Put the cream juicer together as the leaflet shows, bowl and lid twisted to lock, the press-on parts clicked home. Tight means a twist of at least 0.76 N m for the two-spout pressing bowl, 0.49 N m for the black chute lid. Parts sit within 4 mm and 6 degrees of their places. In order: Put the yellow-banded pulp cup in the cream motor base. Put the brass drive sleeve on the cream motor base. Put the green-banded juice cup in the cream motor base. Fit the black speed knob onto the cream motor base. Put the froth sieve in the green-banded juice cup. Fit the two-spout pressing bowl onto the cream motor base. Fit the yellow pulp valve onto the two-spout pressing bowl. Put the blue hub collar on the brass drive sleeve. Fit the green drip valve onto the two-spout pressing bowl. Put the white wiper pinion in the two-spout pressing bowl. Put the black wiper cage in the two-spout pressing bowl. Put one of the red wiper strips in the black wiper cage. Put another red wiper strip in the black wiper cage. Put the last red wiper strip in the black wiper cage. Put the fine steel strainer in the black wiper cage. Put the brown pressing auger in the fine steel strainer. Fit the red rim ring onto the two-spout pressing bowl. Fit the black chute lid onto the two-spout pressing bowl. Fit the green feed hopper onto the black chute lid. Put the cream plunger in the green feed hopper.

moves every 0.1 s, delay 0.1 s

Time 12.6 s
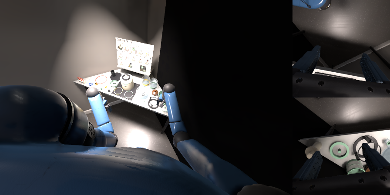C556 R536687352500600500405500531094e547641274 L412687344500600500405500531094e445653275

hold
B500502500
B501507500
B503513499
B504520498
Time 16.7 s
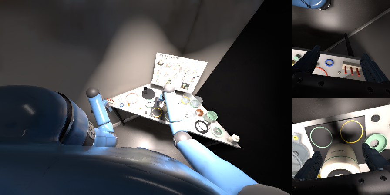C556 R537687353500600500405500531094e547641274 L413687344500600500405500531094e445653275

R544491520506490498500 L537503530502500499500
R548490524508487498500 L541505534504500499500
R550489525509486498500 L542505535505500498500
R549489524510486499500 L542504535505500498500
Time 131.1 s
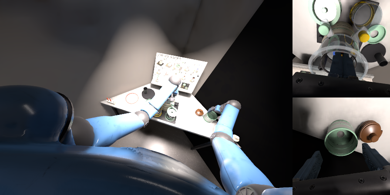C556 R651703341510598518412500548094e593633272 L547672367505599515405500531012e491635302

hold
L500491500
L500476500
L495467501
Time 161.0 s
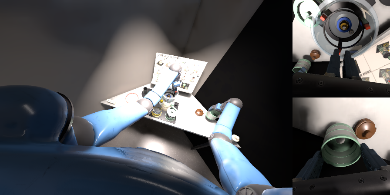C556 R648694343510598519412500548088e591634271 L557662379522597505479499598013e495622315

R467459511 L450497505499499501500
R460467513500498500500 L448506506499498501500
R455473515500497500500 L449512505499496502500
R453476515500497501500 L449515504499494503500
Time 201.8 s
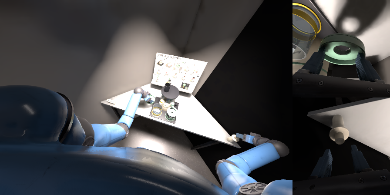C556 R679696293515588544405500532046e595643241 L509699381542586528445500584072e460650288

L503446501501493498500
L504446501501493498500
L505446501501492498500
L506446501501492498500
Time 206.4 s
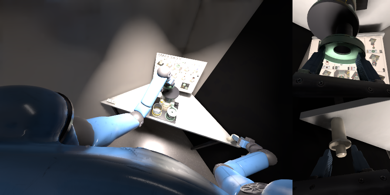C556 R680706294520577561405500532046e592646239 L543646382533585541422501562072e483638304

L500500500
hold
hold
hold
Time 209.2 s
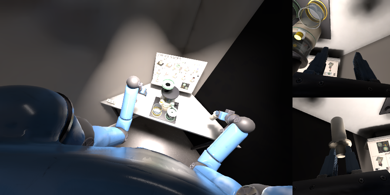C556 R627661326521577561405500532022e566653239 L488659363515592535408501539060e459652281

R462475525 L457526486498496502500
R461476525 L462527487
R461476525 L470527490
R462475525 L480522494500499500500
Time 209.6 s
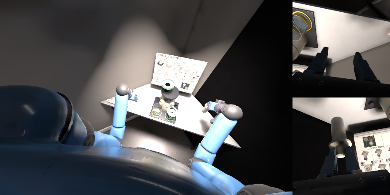C556 R610650337521577561405500532022e565652245 L469671357511594533405500533060e453654269

R462475525 L491511497
R462475525
R462475525
R462474525
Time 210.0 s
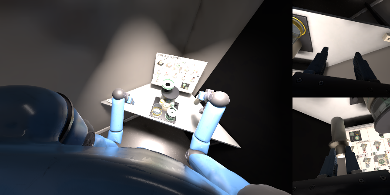C556 R592639348521577561405500532022e563649257 L464677356511594533405500532060e452654264

R462474524
R462474524
R462473524
R462473524
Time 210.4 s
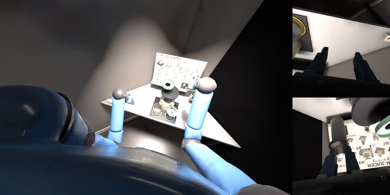C556 R575628359521577561405500532022e558643271 L464676356511594533405500532060e452654264

R462473524
R462475524
R461478525
R462486524
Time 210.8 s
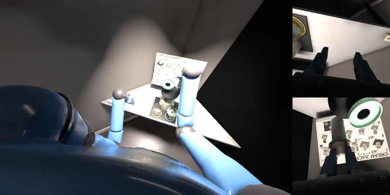C556 R558616370521577561405500532022e550634285 L464676356511594533405500532060e452654263

R467499520
R476513515
R486526509
R494526504
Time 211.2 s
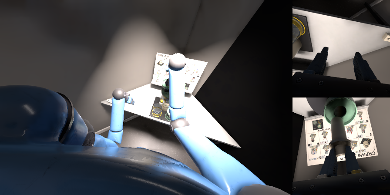C556 R544616379521577561405500532022e543628289 L464676356511594533405500532060e453654263

R499514501
hold
hold
hold
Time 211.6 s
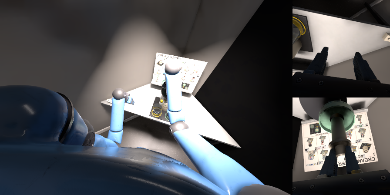C556 R542623381520576561405500532022e542631287 L464676356511594533405500532060e452654264

hold
hold
R500500499
hold
R500502499
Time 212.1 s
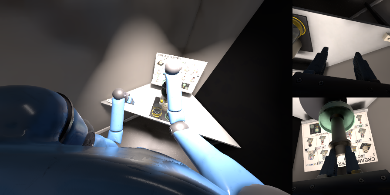C556 R542623380520577561405500532022e542631286 L464676356511594533405500532060e452654264

R500504499
R500505499
R500505500
R500504500
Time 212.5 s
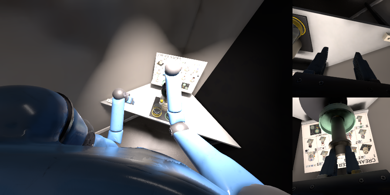C556 R542624380520577561405500532022e542632285 L464676356511594533405500532060e452654264

hold
hold
hold
R499509500
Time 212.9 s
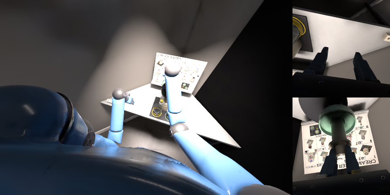C556 R542626380520577561405500532022e542633285 L464676356511594533405500532060e452654264

R500519500
R500522499
R500521499
R500522499
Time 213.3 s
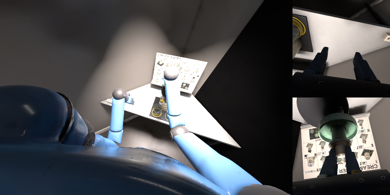C556 R542633380520577561405500532022e543635282 L464676356511594533405500532060e452654264

R500521500
R500517500
R500511500
R500506499
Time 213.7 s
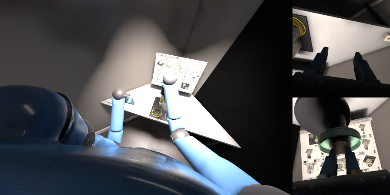C556 R542642380520577561405500532022e544638278 L464676356511594533405500532060e452654264

hold
hold
R500500500
R500500500500500500534
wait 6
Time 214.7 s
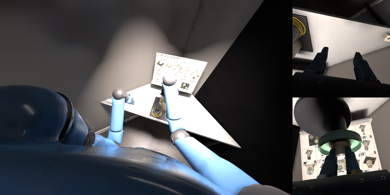C556 R542643380520576561405500532022e544639277 L464676356511594533405500532060e452654264

hold
hold
hold
R500496500
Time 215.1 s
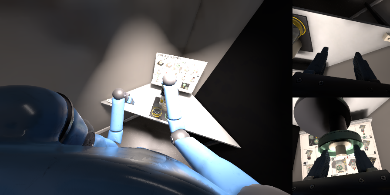C556 R542643380520576561405500532056e544639277 L464676356511594533405500532060e452654264

R501482499
R503466497
R508463491498500500500
R514469484496500501500
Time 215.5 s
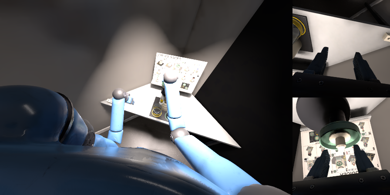C556 R542635380520576561405500532056e544637280 L464676356511594533405500532060e452654264

R521486476496501502500
R527504469495500502500
R531519466495500501500
R531527465495500501500
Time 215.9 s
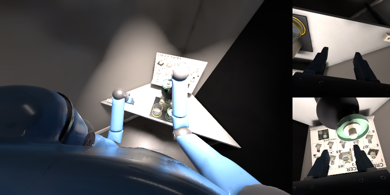C556 R551628369519580556405500532056e548637280 L464676356511594533405500532060e452654263

R530530465495500502500
R530530466495500502500
R531530465495501501500
R531529465495501501500
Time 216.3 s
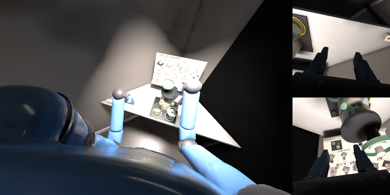C556 R565641354516585550405499531056e555646266 L464676356511594533405500532060e452654264

R531527464495500502500
R531526464495500502500
R531526464495500501500
R532526463495500501500
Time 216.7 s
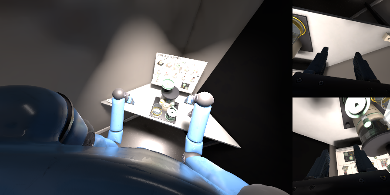C556 R579654338514589544405499532056e559651251 L464676356511594533405500532060e452654264

R532525463495500501500
R532524463495500501500
R531525464495500502500
R530525465495501502500
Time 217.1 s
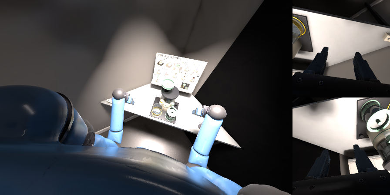C556 R593665322512592538405500531056e559653238 L464676356511594533405500532060e452654264

R527524470496501500500
R521520477
R510512487
R503503496500500500500
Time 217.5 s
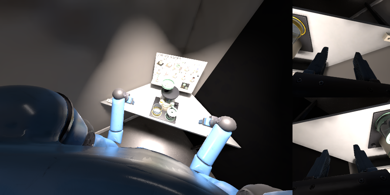C556 R605676309511594533405500532056e557654231 L464676356511594533405500532060e452654264

hold
hold
hold
hold
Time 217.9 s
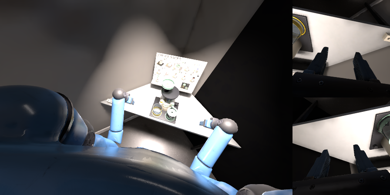C556 R606676308511594533405500532056e556654230 L464676356511594533405500532060e452654264

hold
hold
hold
hold
